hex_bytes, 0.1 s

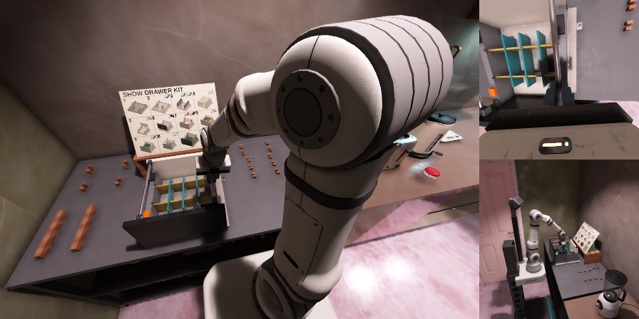R -105 522 406, -17 98 12, 96 14 23, 10. Base. Camera 739, 0 71 70, 100 0 0

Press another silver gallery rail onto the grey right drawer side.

7ED80B8467FD80D7FEFF9800800800
